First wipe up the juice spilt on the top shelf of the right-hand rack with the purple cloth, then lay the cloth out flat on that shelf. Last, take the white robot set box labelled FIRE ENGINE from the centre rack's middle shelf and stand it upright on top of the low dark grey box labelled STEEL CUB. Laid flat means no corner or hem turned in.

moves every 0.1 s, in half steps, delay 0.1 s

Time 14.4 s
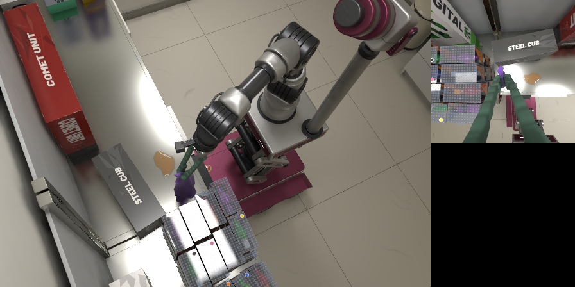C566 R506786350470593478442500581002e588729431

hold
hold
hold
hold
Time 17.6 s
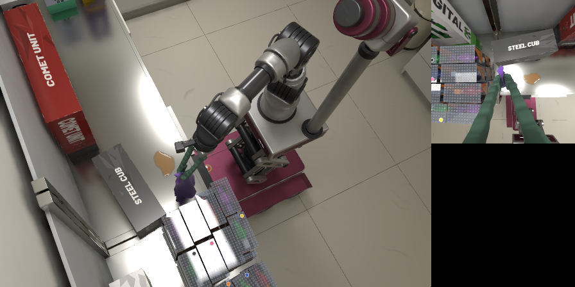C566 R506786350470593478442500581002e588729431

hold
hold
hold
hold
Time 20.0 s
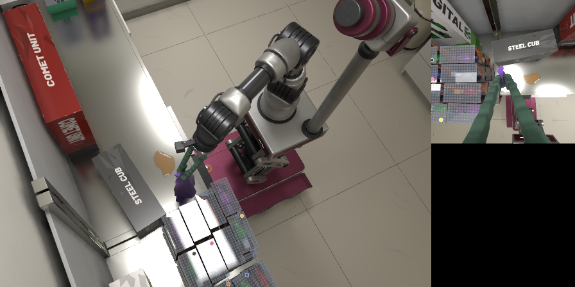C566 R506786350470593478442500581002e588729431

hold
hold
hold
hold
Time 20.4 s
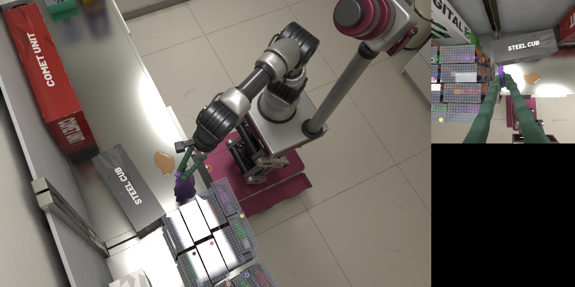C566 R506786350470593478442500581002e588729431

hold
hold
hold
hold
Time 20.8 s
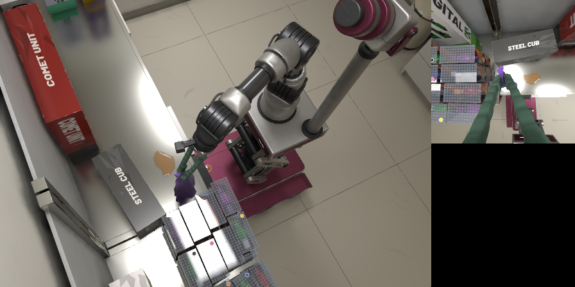C566 R506786350470593478442500581002e588729431

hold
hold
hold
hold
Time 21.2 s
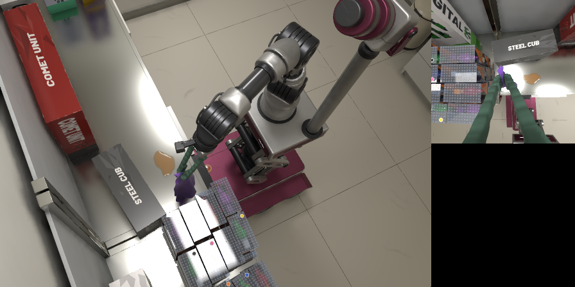C566 R506786350470593478442500581002e588729431

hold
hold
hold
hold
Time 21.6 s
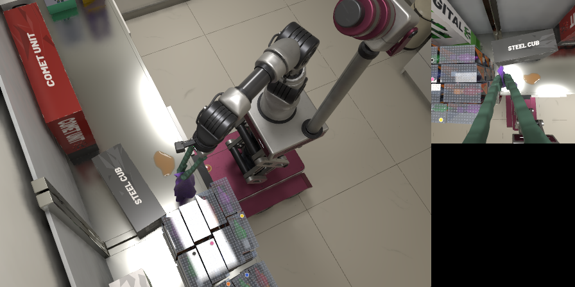C566 R506786350470593478442500581002e588729431

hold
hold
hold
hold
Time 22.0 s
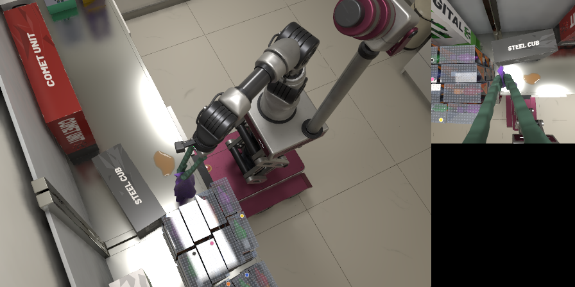C566 R506786350470593478442500581002e588729431

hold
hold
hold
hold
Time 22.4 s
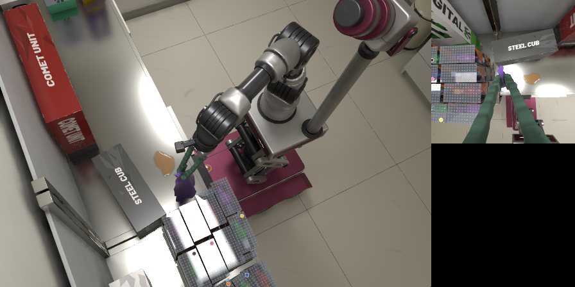C566 R506786350470593478442500581002e588729431

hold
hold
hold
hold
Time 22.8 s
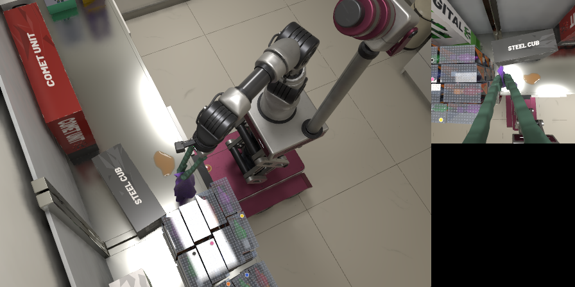C566 R506786350470593478442500581002e588729431

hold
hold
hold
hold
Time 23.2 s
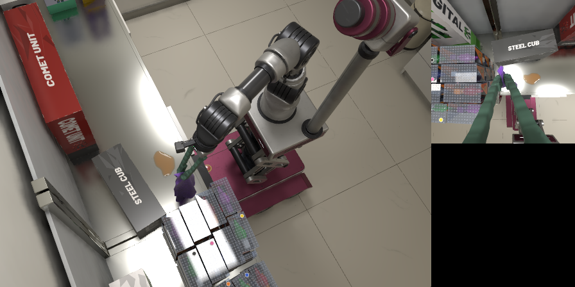C566 R506786350470593478442500581002e588729431

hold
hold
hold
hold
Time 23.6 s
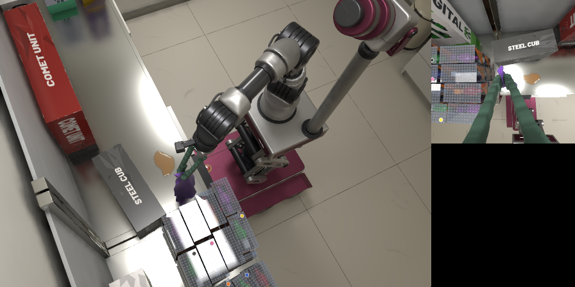C566 R506786350470593478442500581002e588729431

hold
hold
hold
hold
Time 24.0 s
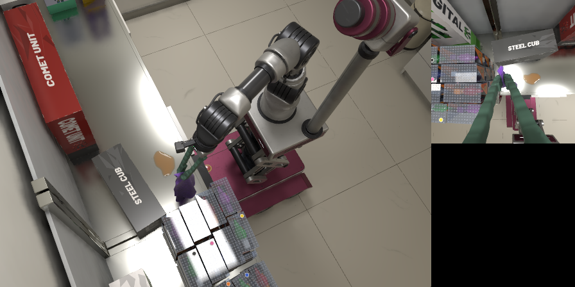C566 R506786350470593478442500581002e588729431

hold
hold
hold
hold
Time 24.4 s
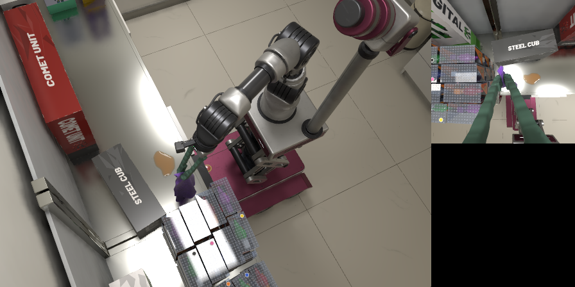C566 R506786350470593478442500581002e588729431

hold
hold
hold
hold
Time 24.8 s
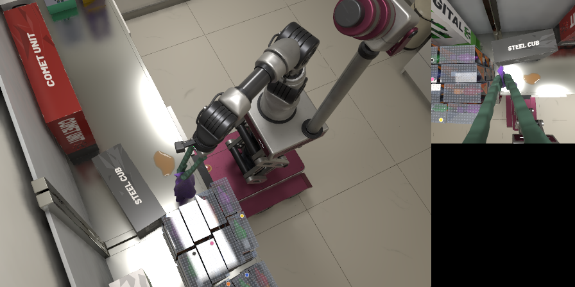C566 R506786350470593478442500581002e588729431

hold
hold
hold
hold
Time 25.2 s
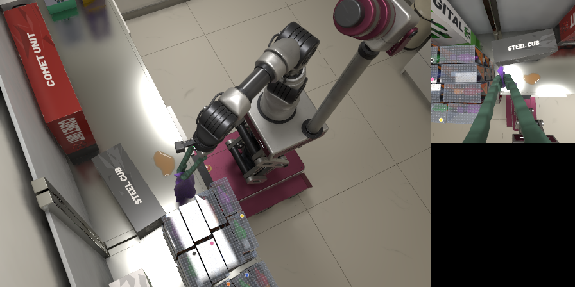C566 R506786350470593478442500581002e588729431

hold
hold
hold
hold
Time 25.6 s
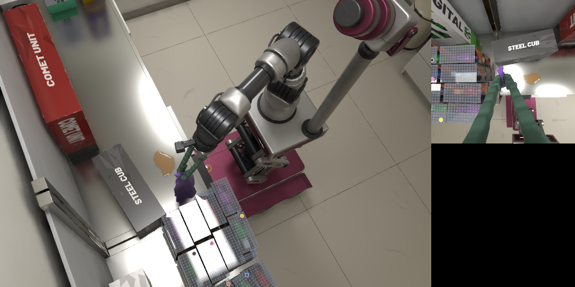C566 R506786350470593478442500581002e588729431

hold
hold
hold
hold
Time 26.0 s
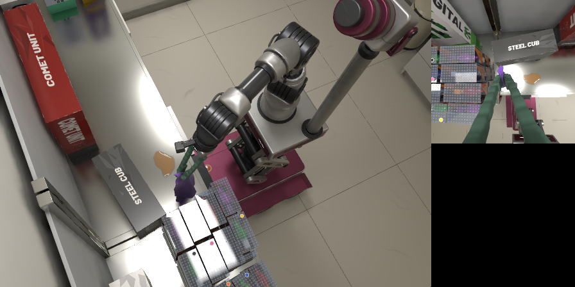C566 R506786350470593478442500581002e588729431

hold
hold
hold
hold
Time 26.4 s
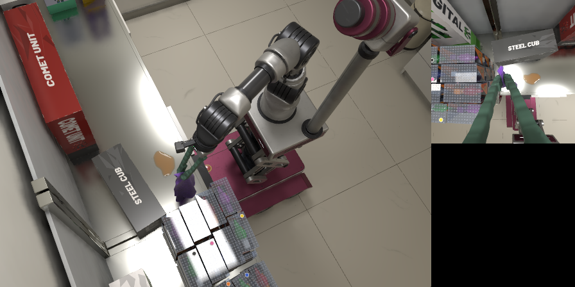C566 R506786350470593478442500581002e588729431

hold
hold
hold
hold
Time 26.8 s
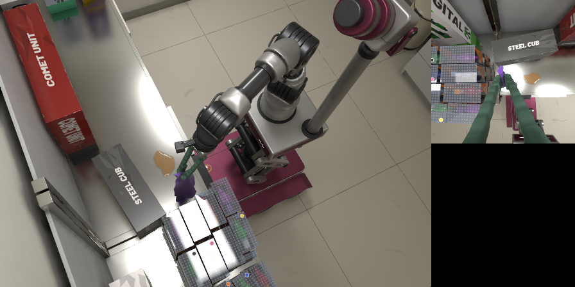C566 R506786350470593478442500581002e588729431

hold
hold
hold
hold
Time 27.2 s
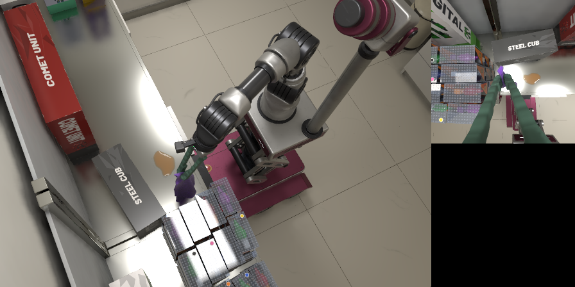C566 R506786350470593478442500581002e588729431

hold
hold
R502502503
R497520512
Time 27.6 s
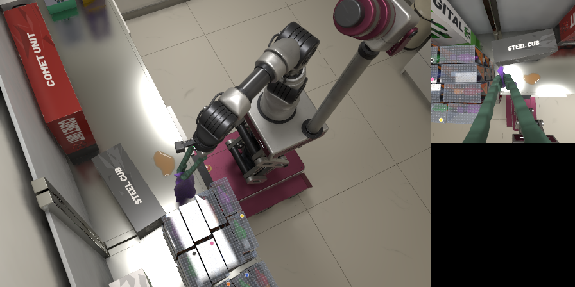C566 R506787350470593478442500581002e588729431

R490542523
R485556532
R483562536
R484560538
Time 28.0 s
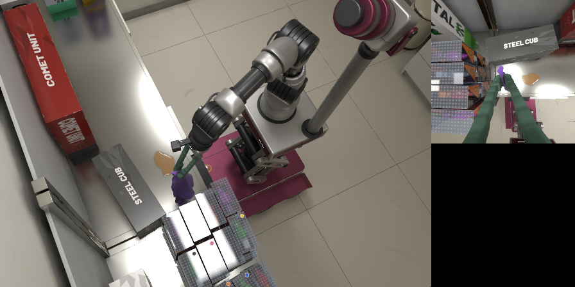C566 R502798356470593478442500581002e587728434

R484558541
R483558544
R482556542
R482556542
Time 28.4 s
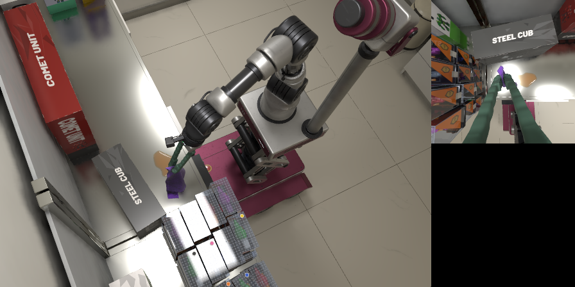C566 R498811365470593478442500581002e586728436

R482558542
R483560544
R483558544
R482556545501502502500
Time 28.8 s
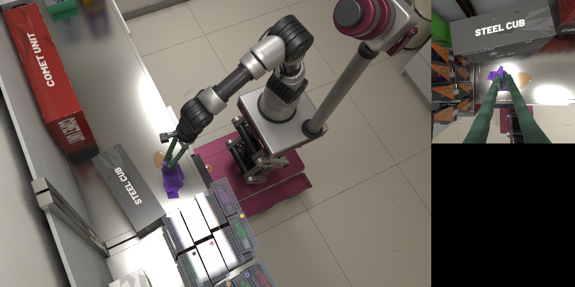C566 R493824374470593478442500581002e583728436

R482556545
R482550542
R484542541498502501500
R484538541498504501500
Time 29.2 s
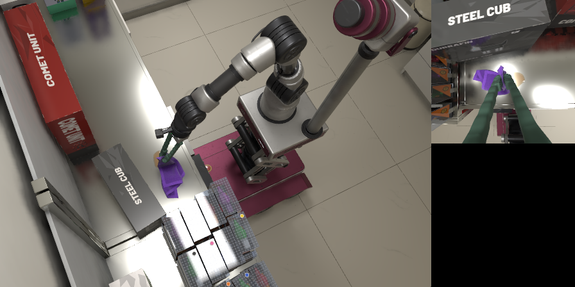C566 R489836383469593478443500582002e578730437

R484536541500504503500
R484536541500504503500
R484534541500504503500
R484534541498504501500
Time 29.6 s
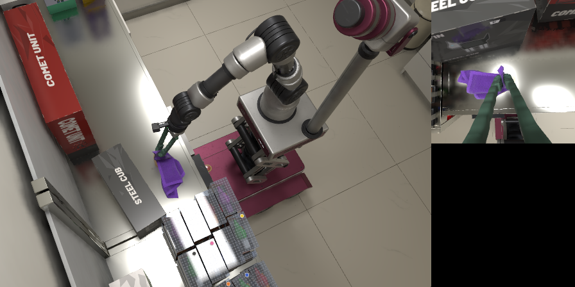C566 R485844391467592479445500583002e574731438

R484534541498506501500
R483532544
R483528544500504503500
R487520538500504503500
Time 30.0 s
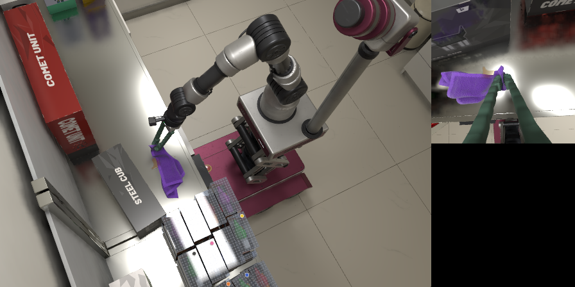C566 R480852400465591479448500585002e568733440

R491512530498504501500
R493506526500504500500
R494504525500504500500
R494502525
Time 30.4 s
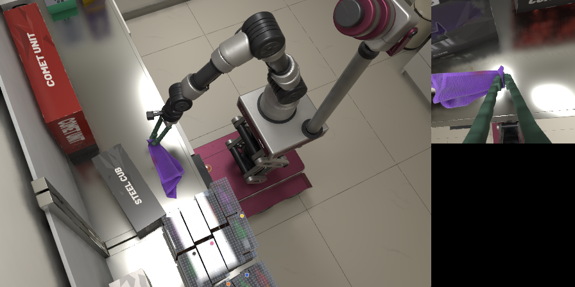C566 R478854406464591480450500587002e566733443

R494502525498502501500
R495502526498504501500
R495500526500504500500
R496498524501504502500
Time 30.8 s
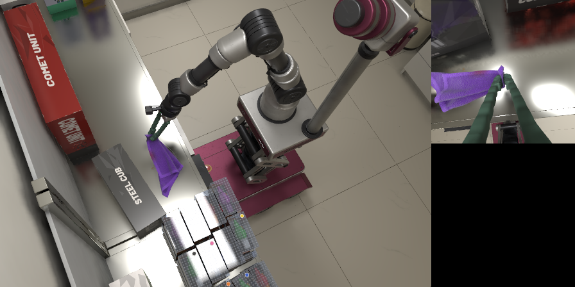C566 R476855411464591480452500588002e564733445

R494500525
R495500526500504500500
R495500526
R494498525498504501500
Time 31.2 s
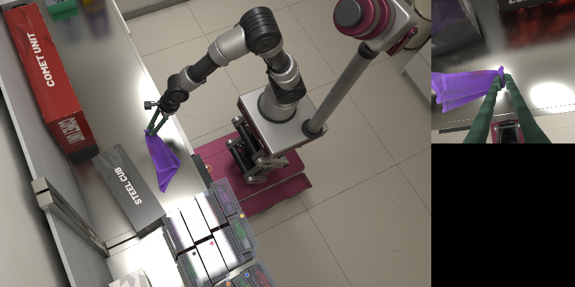C566 R475855416463591481454499589002e564733447

R494498525
R495500526
R497500525500502500500
R495500526
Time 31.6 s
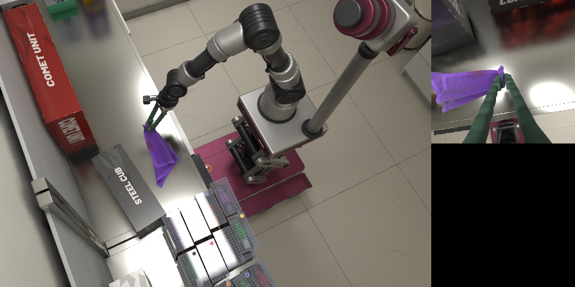C566 R473855421462591482455499589002e563734450

R495498526500504500500
R495498526
R495498526498502501500
R495500526
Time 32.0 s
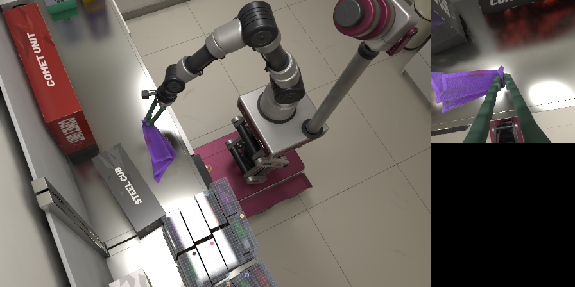C566 R471855426462591482457499590002e562734453

R495500529498502501500
R495498529
R495498526
R497498528
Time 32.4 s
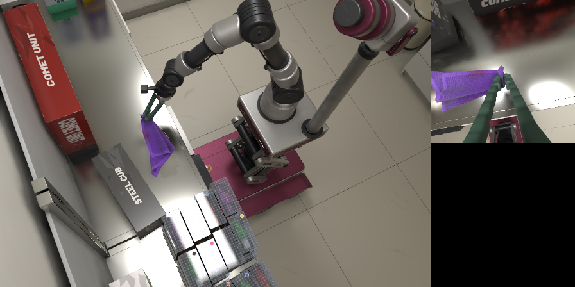C566 R470855432461590482457499590002e561734456

R495498529
R495498529
R495498529
R497498528500502503500
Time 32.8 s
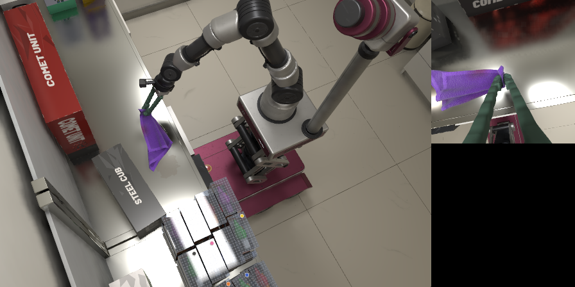C566 R468855438461590482457499590002e560734460

R497498528
R495498529
R495500529
R495500529
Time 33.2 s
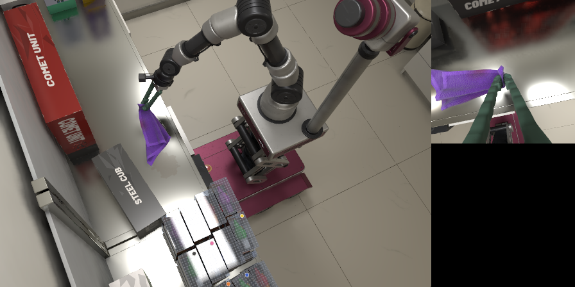C566 R467855443460590483458499591002e560735463

R497498528498500501500
R497498528
R498498527
R499500518
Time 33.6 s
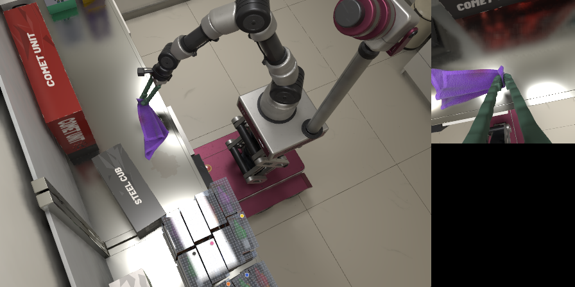C566 R465855449460590482458499591002e559735467

hold
R504498502
hold
hold
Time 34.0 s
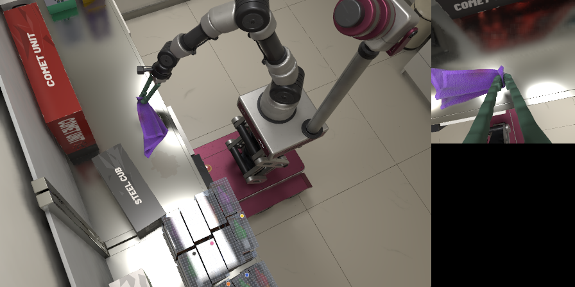C566 R465855449460590482458499591002e559736467

hold
R502498503
hold
hold
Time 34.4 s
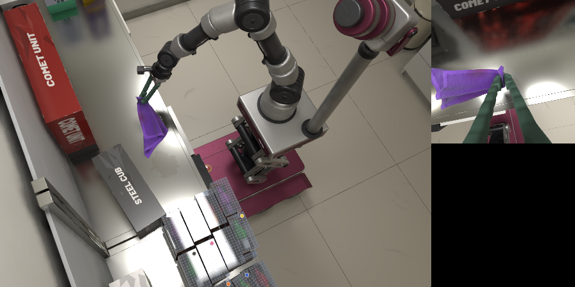C566 R465855449460590482458499591002e559736467

hold
R487498500498490501500
R471498495498480501500
R455500492497472500500e428546508
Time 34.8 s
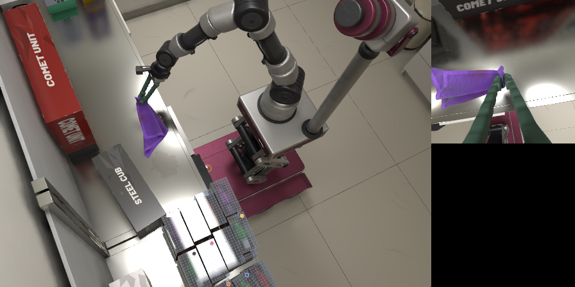C566 R461855448462590478449499586002e556737469

R449500487496466501500e421552513
R445498488497464502500
R444496490497464502500
R442498487497470502500
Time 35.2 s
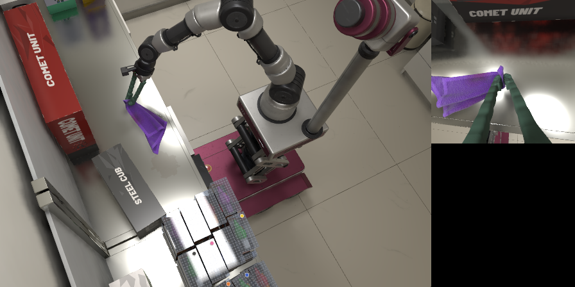C566 R450855446469589468430501572002e545745474

R440498488497478505500
R439498487497484505500
R439498490495488504500
R437498491495490504500
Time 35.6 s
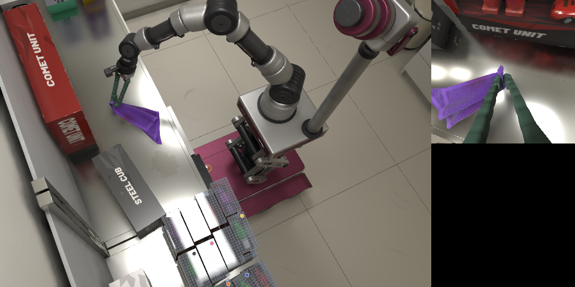C566 R435855443472588462421501561002e535756476

R437498494497492505500
R438498502
R441500513498502504500
R445500528497510502500
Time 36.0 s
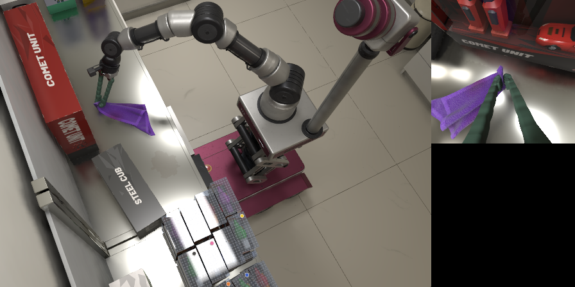C566 R421855443471587460419500559002e525767476

R451500541497516502500
R459498552498520504500
R469500557498524504500
R472498558498526501500
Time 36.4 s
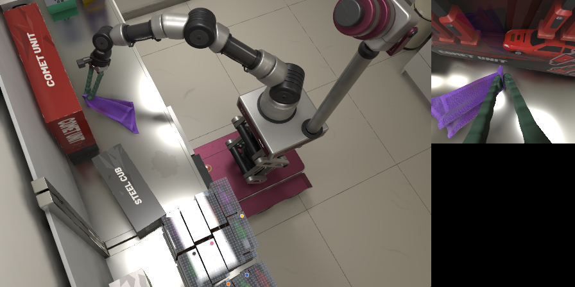C566 R411855453465586463428501570002e521774478

R476500557498524501500
R485502550500520503500
R495502545501518502500
R502502542501516502500
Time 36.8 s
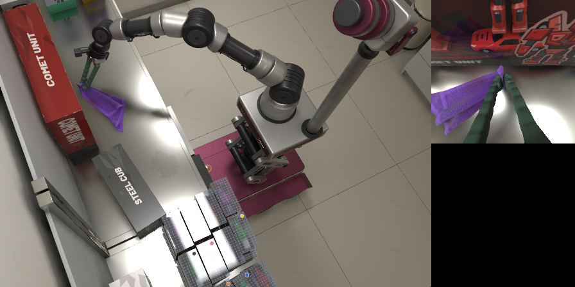C566 R406855464459586469440501580002e521776480

R504504535500514500500
R504502522
R505500509
hold
